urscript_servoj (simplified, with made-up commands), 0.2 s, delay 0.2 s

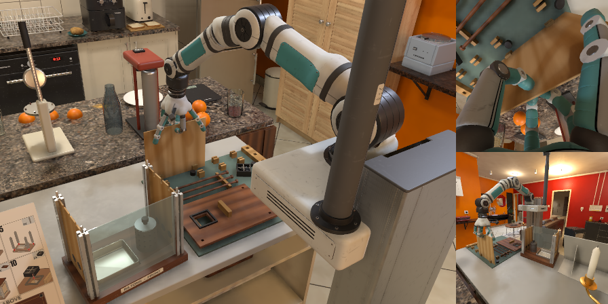R joints -9 66 61 -1 48 9, 765 106 199, 9 0 -100, 100 1 9, 2, tips 0 -8 132, 94 -31 143, 6 8 133, -6 8 134, -96 -31 142. Torso joints 985. Base. Camera -428 679 935, 70 -47 -53, -53 -84 5
servoj([-0.1524, 1.1481, 1.0603, -0.0188, 0.8374, 0.1566])
rq_move(251)
set_thumb([0.000, -0.008, 0.132])
set_index([0.094, -0.031, 0.143])
set_middle([0.006, 0.008, 0.133])
set_ring([-0.006, 0.008, 0.134])
set_little([-0.096, -0.031, 0.142])
set_torso([0.985])
set_base([0.000, 0.000, 0.0000])

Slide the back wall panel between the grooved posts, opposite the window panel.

servoj([-0.1529, 1.1101, 1.0808, -0.0189, 0.8547, 0.1568])
rq_move(255)
set_thumb([0.000, 0.006, 0.119])
set_index([0.089, -0.028, 0.146])
set_middle([-0.004, -0.005, 0.120])
set_ring([0.004, -0.006, 0.119])
set_little([-0.091, -0.029, 0.144])
